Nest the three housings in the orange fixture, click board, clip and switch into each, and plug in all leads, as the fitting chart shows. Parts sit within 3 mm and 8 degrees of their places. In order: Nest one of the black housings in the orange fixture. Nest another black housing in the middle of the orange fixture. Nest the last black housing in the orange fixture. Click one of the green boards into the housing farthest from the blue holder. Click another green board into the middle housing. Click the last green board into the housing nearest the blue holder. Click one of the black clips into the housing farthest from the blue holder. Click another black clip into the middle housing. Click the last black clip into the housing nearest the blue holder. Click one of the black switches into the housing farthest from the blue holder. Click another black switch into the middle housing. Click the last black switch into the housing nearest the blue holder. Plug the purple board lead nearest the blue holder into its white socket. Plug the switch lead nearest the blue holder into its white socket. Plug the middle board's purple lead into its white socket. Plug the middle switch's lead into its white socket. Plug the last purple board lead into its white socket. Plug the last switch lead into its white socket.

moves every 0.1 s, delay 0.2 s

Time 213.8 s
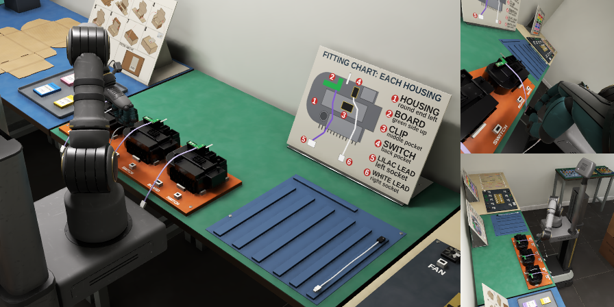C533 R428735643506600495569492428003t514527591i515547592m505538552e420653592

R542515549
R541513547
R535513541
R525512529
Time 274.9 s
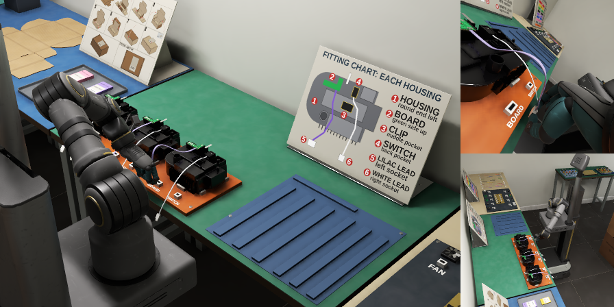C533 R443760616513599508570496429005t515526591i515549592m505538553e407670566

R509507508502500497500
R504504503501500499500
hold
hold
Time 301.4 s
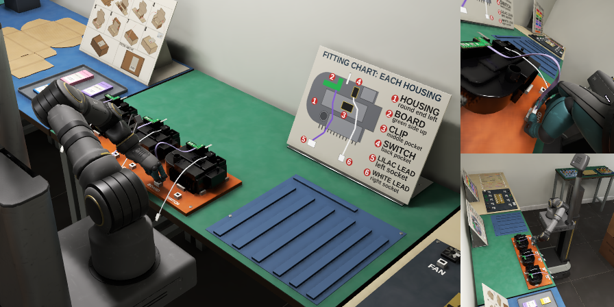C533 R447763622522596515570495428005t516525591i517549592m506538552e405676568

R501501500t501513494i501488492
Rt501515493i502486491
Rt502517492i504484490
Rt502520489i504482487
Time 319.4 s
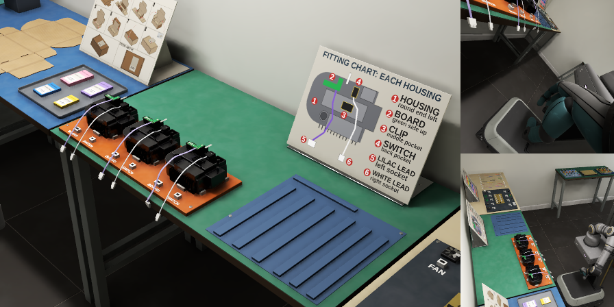C533 R315768654498600498569500428016t514519591i514559591m505537562e289668613

hold
hold
hold
hold
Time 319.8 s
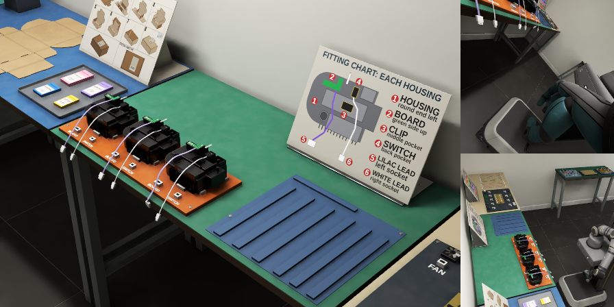C533 R309768656498600498569500428016t514519591i514559591m505537562e282668616

R500500500
hold
hold
R511499496
R522498491501500499500
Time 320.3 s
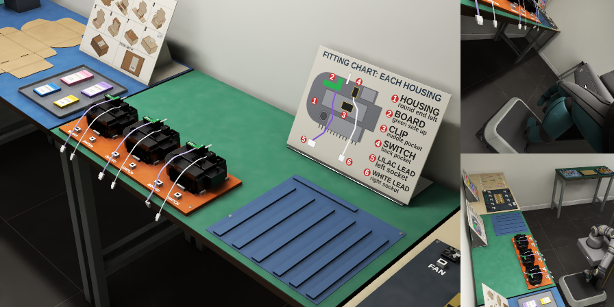C533 R309768656498600498569500428016t514519591i514559591m505537562e282668616

R540497484503500498500
R551497478504500496500
R560496475504500496500
R562496474503500496500
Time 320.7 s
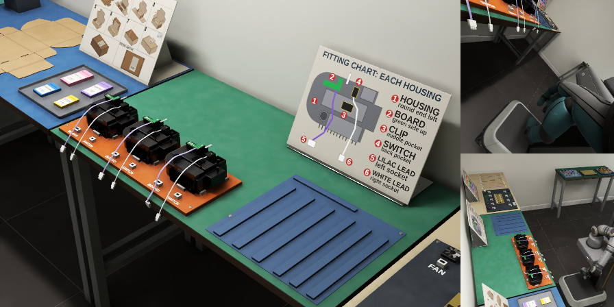C533 R318767652499600500569500428016t514519591i514559592m505537562e284666616

R563496474503500496500
R562496474504500495500
R562496474504500495500
R562496474504500496500
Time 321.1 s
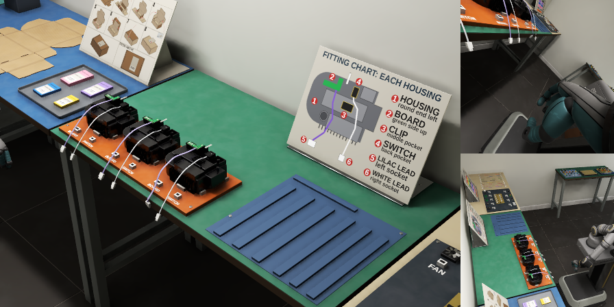C533 R340766643504600504569500428016t514519591i514559591m505537562e288661615

R563496474504499496500t500501499
R563496474504499495500
R562496474504500495500
R562496473504500495500
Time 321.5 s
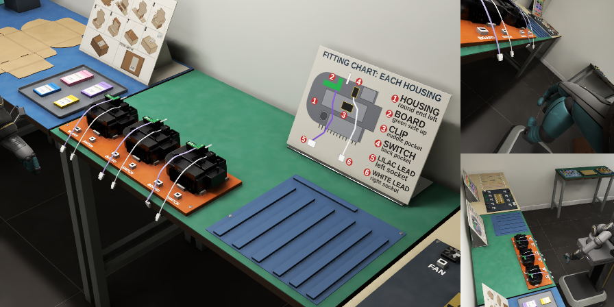C533 R363765634509599510570501428016t514520591i514559591m505537562e295659617

R563496474504500496500
R563496474504500496500
R563496474504500495500
R563496474504500495500
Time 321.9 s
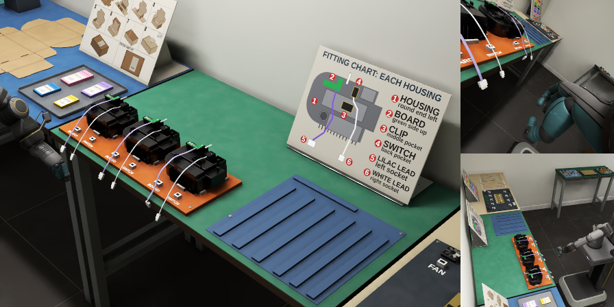C533 R385763625514598514570501428015t514520590i514559591m505537562e305660621

R563496474504499495500
R563496474504500496500
R563496474504500495500
R560496475504500495500
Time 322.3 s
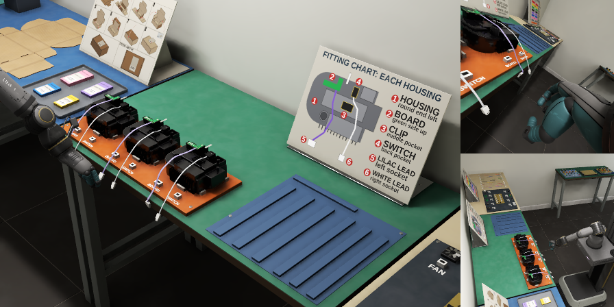C533 R407762616519596519570500429015t514520590i514559592m505537562e321662624

R551497479504500496500
R538498485503499497500
R522499492
hold
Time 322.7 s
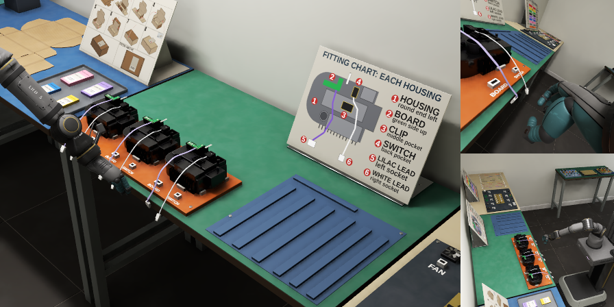C533 R427761607523594523570500428015t514520590i514559591m505537562e338664621

hold
hold
hold
hold
hold
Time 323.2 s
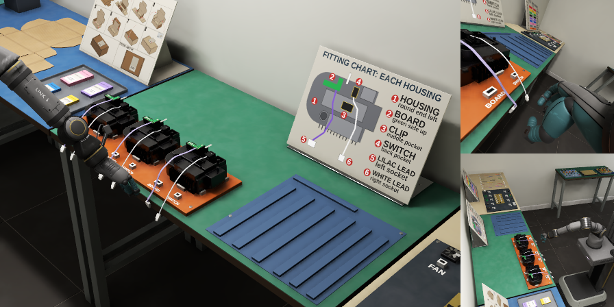C533 R431761606524594524570500429015t514520590i514559591m505537562e343664619

R500499501
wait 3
R503505500503501499500
R505512500506501497500
R510522501510501495500
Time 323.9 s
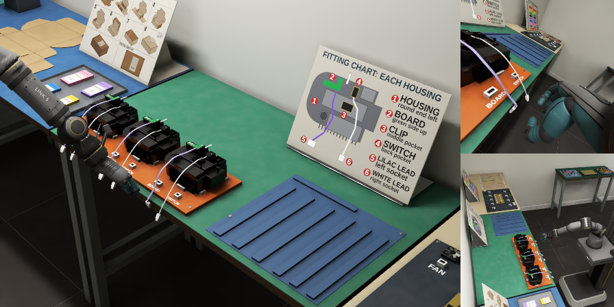C533 R431761606524594524570500429015t514520590i514559591m505537562e342664619

R513528502513501493500
R513527502513501493500
R510520501510501495500
R506510501506501497500e506512503
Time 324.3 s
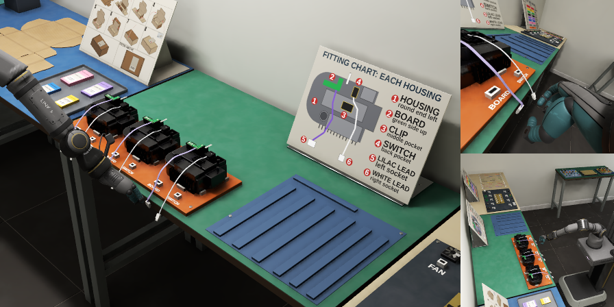C533 R435768607531588535569505428015t514520590i514559591m505537562e347669620

R502504501
hold
hold
hold
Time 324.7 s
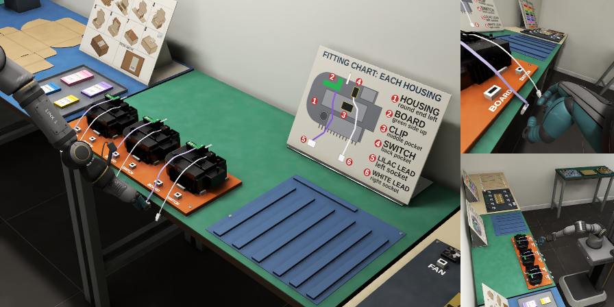C533 R437772608534585541569507428015t514520590i514559591m505537562e350674621

R505502503
R509505506500499499500
R511505509
R509503508
hold
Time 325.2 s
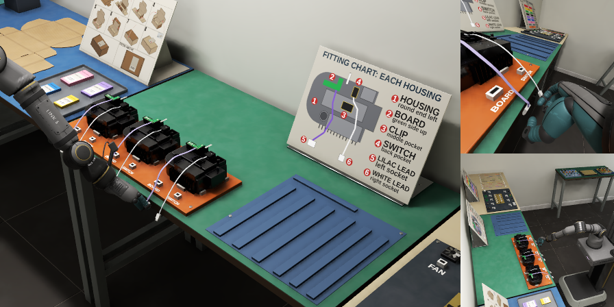C533 R438773609534584541569507428015t514520590i514559591m505537562e351676621

R503500502
hold
Rt500502500i500497500
Rt500504500i500495500
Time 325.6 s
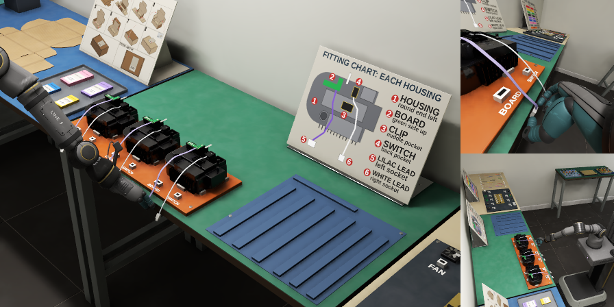C533 R440774611535584541570507429015t514520590i514559591m505537562e352677621

hold
Ri501495500
Rt501502500i501495500
Ri501495500
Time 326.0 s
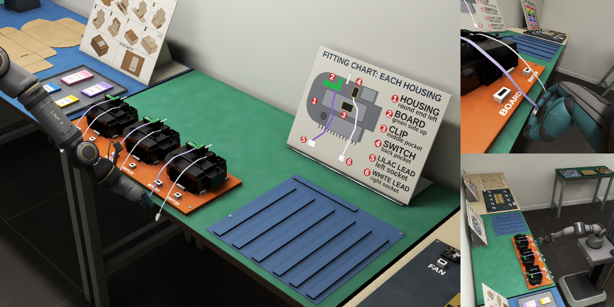C533 R441774611535584541570506429010t514523590i514555592m505537562e352677621

Rt500502500i500495500
Rt500503500i500495500
Rt500501500i500497500
Rt500502499i501497498m500500499
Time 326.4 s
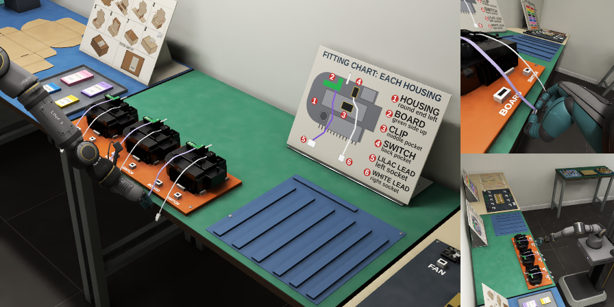C533 R441774611535584541570506429005t515525590i515550592m505537562e352677621

Rt500506497i501494496m500500497
Rt501509495i502492494
Rm500500497
Rt501511495i502490495m500500497
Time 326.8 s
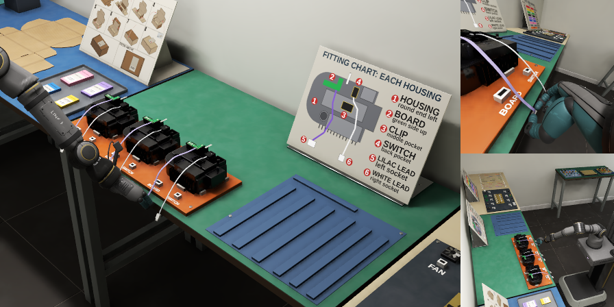C533 R441774611535584541570506429005t515525591i515549592m505537561e352677621

hold
Rm500500497
hold
hold
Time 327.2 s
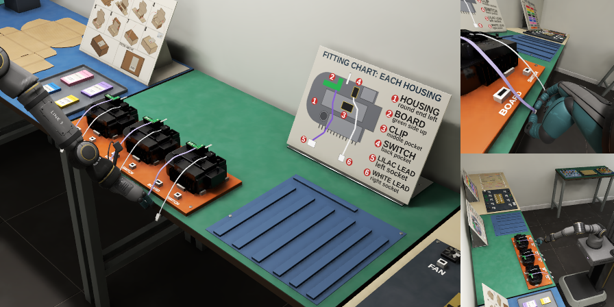C533 R441774611535584541570506429005t515525591i516549592m506537557e352677621

R500498500498500502500t502516492i502486491m500500498
R500497499496500503500t503521487i503481486
R500494499492500506500m500501498
R499492499489499509500t503522486i504480485
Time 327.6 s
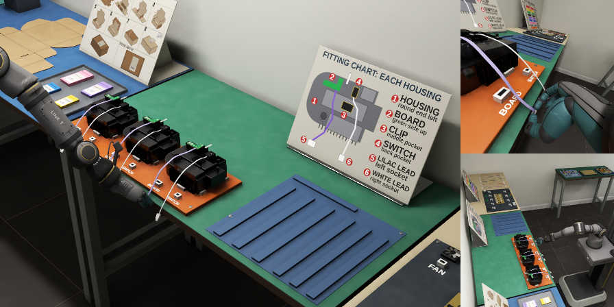C533 R441774611534585541570506429005t514525591i516548592m506537555e352677621

R499490499486499511500
R499489499484499512500
R500489499483499513500
R500489501483499513500
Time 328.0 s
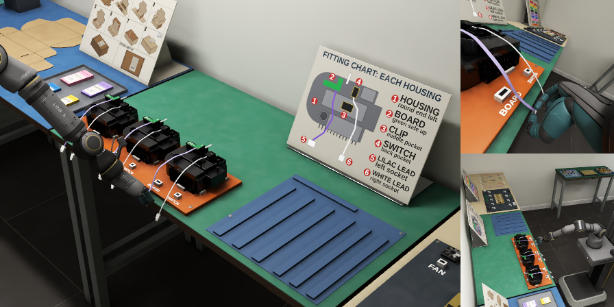C533 R440771610525592530570504428005t515525591i516548592m506538553e352673619

R501490501483499513500
R501490503484499512500
R502488504487499509500
R503486506493499504500
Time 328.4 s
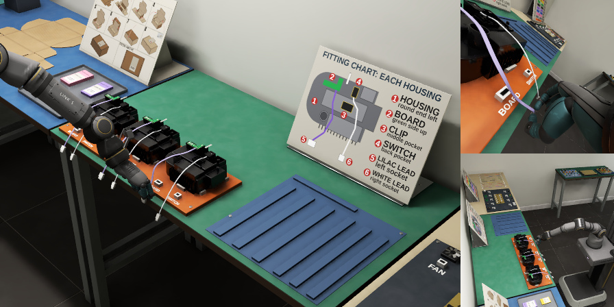C533 R439768610510599510570500429005t515525592i516548592m506538553e354672617

R506483512502500496500
R510482517509500490500
R514487523512500488500
R517495523511500489500
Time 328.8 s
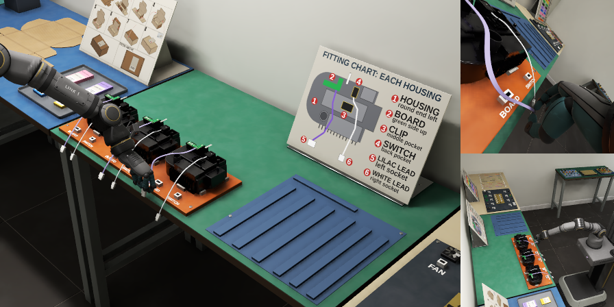C533 R440763612504600500571497430005t515525592i516548592m506538553e355672616

R516503520508500492500
R513507514505500495500
R507507508t503523484i504481486
R503505503501500499500
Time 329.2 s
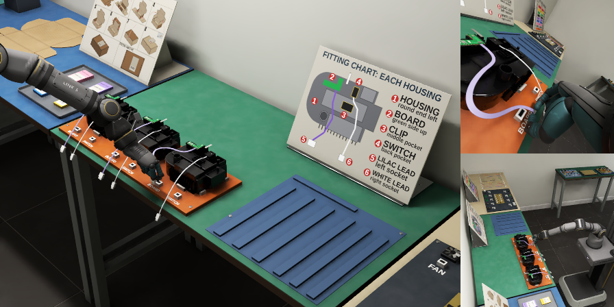C533 R446760620517598513570497429005t515525592i516548592m506538553e353673618

hold
hold
hold
R500495500t502520488i504483489
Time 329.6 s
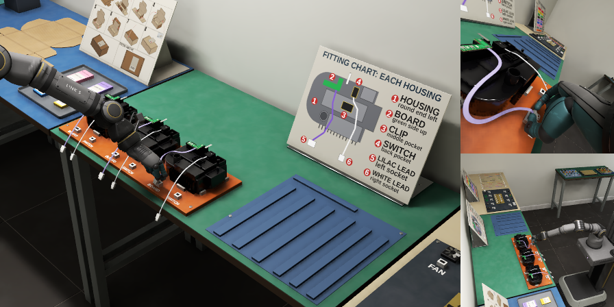C533 R448762622519597515570497429005t516525592i515548592m506538553e354675618

R498490498t501518489i503485491
R492486490497500503500t501516490i503486492
R484488480494501507500t500515491i503487492
R480502470492501511500t500514492i502488493
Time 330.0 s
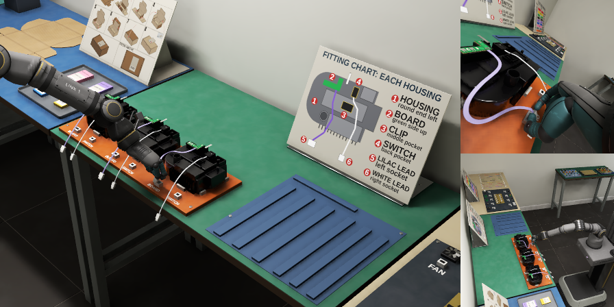C533 R448761622519597515570497429005t516526592i515548593m506538553e354674618

R479519467491501512500t500513493
R484533473491501512500i502488493
R489537483492501510500
R494531491494501508500t501511494
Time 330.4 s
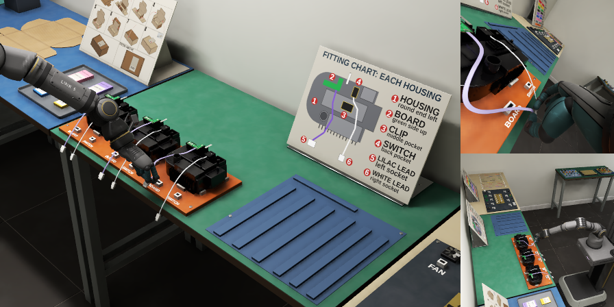C533 R441761613509599507570498429004t516526591i518548593m506538553e353670616

R496522495496500505500i502488492
R498511498498500503500
Rt500511495
hold
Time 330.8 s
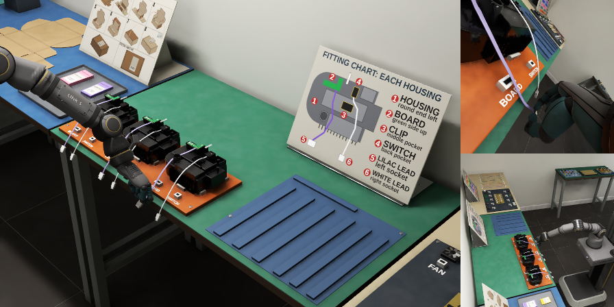C533 R437772608498600498569500428005t516526590i516549594m506538553e357676617

R500500499t501510495
Rt502509496i496490493
Rt503506498i496493495m500500499
Rt503505499i498493496
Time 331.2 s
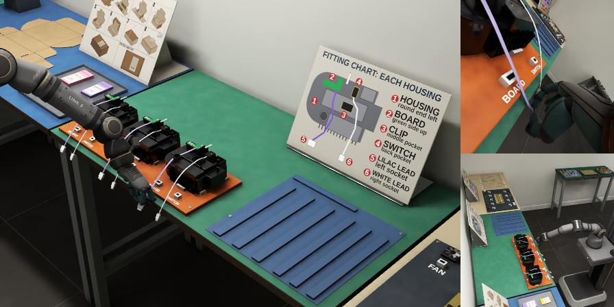C533 R437773608497600498570500428004t514527590i521548593m506538553e357677617

Rt501506497i501494496
Rt500507497
Rt500506498i501496498
Rt500502499i500498499
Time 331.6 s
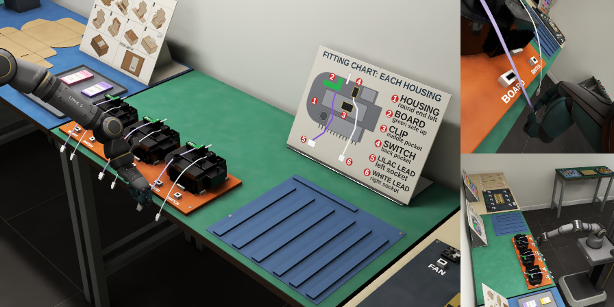C533 R437773608497600498570500428005t517525591i515548593m506538552e357677617

Rt500499500i500501500
Rt500498500
Rt500497500i500502500
Rt499496500i499507500m500499503
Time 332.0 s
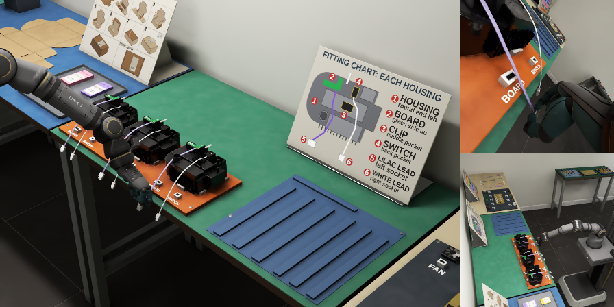C533 R437773608497600498570500428006t517525591i515548592m506538552e357677617

Rt498492501i499510499m500498506
Rt498496499m500498506
Rt498499499m500500506
hold
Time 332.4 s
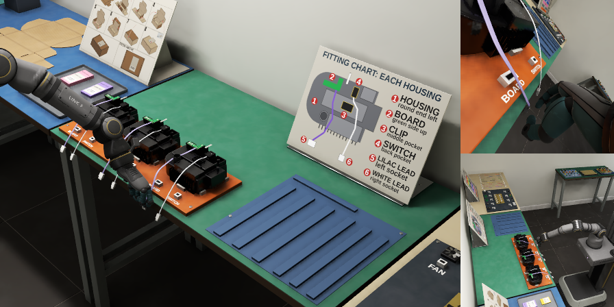C533 R437773608497600498570500428013t516520591i514555592m506537555e357677617

Rm500501503
hold
hold
hold
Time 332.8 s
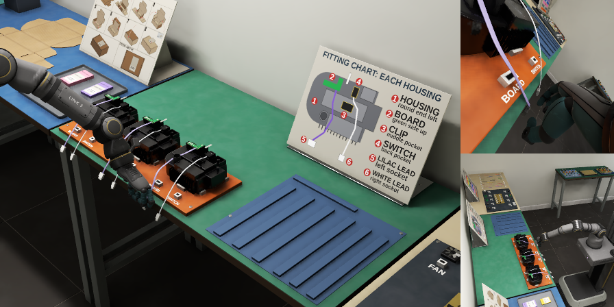C533 R437773608497600498570500428016t514519590i514559592m506537561e357677617

R497496497502500498500
R494493494505500495500
R490487491509500490500
R489482489512500487500
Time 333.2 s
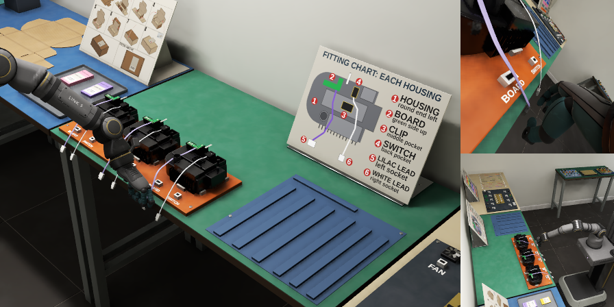C533 R437773608498600498570500428016t514519590i514559592m506537562e357677617

R491477491514500485500
R495475495515500486500
R500479499512500488500
R502484501509500491500
